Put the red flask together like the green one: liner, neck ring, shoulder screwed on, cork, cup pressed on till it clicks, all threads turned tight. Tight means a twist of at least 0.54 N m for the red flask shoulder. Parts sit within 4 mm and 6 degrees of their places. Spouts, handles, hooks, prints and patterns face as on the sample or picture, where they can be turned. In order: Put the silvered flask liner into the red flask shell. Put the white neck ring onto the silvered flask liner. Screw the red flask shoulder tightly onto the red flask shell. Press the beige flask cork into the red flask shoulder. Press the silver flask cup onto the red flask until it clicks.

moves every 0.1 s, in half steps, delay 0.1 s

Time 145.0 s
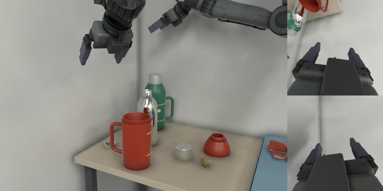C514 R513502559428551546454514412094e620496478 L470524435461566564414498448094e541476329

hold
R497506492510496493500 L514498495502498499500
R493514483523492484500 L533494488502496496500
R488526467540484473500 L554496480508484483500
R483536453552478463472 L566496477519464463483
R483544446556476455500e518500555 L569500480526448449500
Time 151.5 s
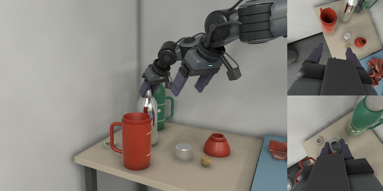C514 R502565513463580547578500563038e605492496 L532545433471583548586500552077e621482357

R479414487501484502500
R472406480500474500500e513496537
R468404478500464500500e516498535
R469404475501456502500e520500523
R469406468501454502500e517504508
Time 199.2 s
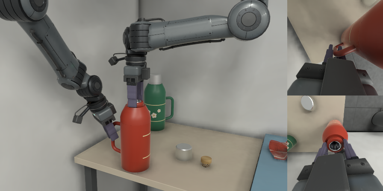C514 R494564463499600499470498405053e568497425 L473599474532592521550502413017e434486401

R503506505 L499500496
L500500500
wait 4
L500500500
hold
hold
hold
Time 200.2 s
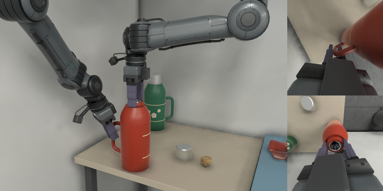C514 R494564463499600499469499405053e567497425 L474599474532592521550502413017e434486402

L500500500500500500527
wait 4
R503504501
hold
hold
R503502501 L491486487
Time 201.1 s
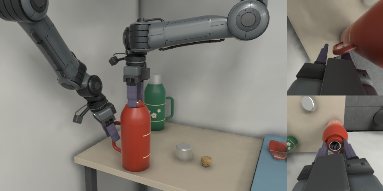C514 R494564464500600500468499405053e568497425 L473599474532592521550502413044e433486402

R502500499 L480472470
R499500498 L467458462499496498500
L459450465501490497536
L455450462504482495500
R500500500500498500500 L458454459504476492500
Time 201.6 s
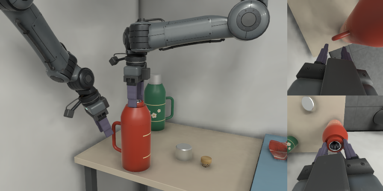C514 R494564463500600500468500405053e568497425 L466589466532592523554502416044e428476389

R500500500500482500500 L462460461505472489500
R500500500500460500500 L465466466506472491500
R501500502500434500500 L474474472504478492500
R500500500500416500500 L484482480504486495500
R500500500500410500500 L492492491502492499500
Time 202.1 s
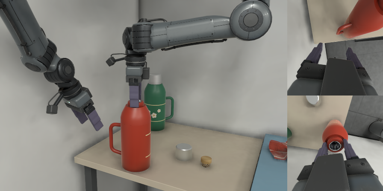C514 R494564463500600500506500400053e571498426 L456580457533588534572500431080e428465378

R500500500500408500500
R500500500500408500500
R500500500500410500500
R502500499500410500500
R501500502500408500500 L500500500
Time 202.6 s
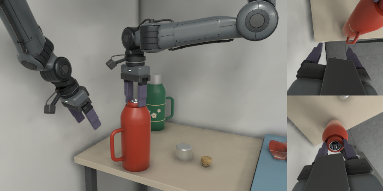C514 R494564463500600500580500440053e575498427 L456579456532588535574500432080e429465377

R501500502500408500500
R500500500500408500500
R500500500500408500500
R500500500500410500500
R500500500500410500500
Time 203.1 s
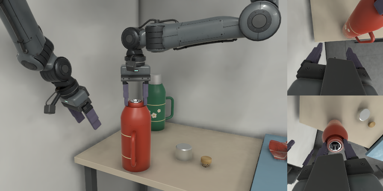C514 R494564464500600500597500525053e577497428 L456579456532588535574500432080e429465377

R500500500498408501500
R498500501498408501500
R498500501498408501500
R500500500498408501500
R499500498498410501500
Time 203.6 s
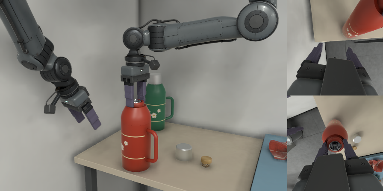C514 R494564464500600500543500590053e576498430 L456579456532588535574500432080e429465377

R499500498498410501500
R497500499498412501500
R498500501498428501500
R500500500498448501521e487500513
R499500498498472501500
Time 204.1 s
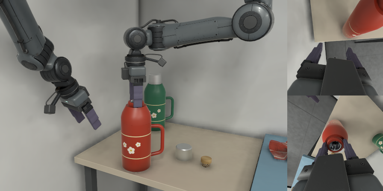C514 R494564464500600500467500595053e574498434 L456579456532588535574500432080e429465377

hold
hold
hold
hold
hold
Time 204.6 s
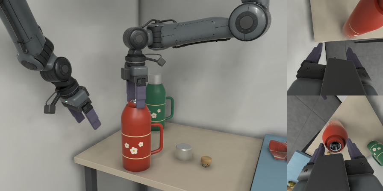C514 R494564464500600500460500592074e573498434 L456579456532588535574500432080e429465377

hold
R508486504
R521476510502502499500
R547482519503508501500
R572496531505518504488
R589510539510534508500
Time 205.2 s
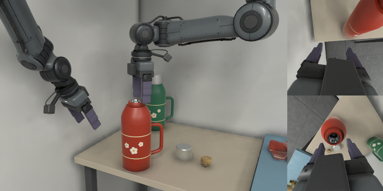C514 R504561468498600502467498594074e579497428 L456579456532588535574500432080e429465377

R593520538512548511500
R593532531514558517500
R591542521515562522500
R589552507514564524500e622436524
R583558495511566527500e586450485
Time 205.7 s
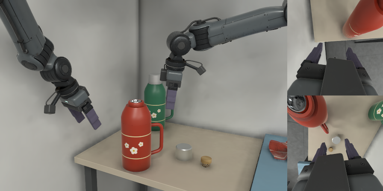C514 R529571475488598518521485596062e615485438 L456579456532588535574500432080e429465377

R577566482510566529500
R572570478510564532500
R566574470508560533500
R562576463507556532500
R555576460505544525500
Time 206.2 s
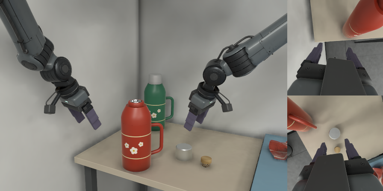C514 R548590468476590536575493566062e624480425 L456579456532588535574500432080e429465377

R548572460503528519500
R536560471501516512500
R524546482
R510532491
R504520495500500500500
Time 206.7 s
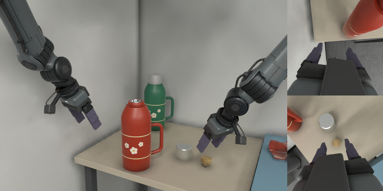C514 R557604461473587541584500555062e619482420 L456579456532588535574500432080e429465377

R502510499
hold
hold
hold
R498514504500500500492
R496526508e478516515
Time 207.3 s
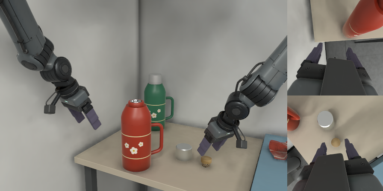C514 R557606461473587541584500555062e617484420 L456579456532588535574500432080e429465377

R492532510
R494530509
R496524505
R498518504
R499510503
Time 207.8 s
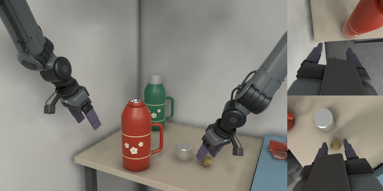C514 R556614463473587541584500555054e610488423 L456579456532588535574500432080e429465377

hold
R500500500
R500500500500500500472
hold
hold
hold
